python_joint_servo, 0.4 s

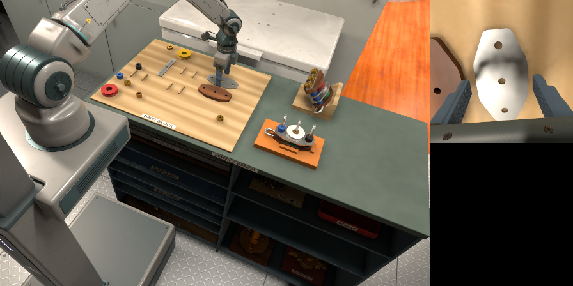R joints 7 64 -28 76 34 48 47, 627 -239 835, -1 0 -100, 100 -2 -1, 73. Torso joints 586. Base. Camera -315 -535 1585, 62 20 -76, 38 -92 7
arm.servo_j([0.117, 1.122, -0.482, 1.334, 0.593, 0.834, 0.828])
arm.gripper.move(0.073)
torso.move(0.586)
base.move(0.000, 0.000, 0.000)

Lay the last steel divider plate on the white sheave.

arm.servo_j([0.123, 1.148, -0.474, 1.321, 0.601, 0.817, 0.825])
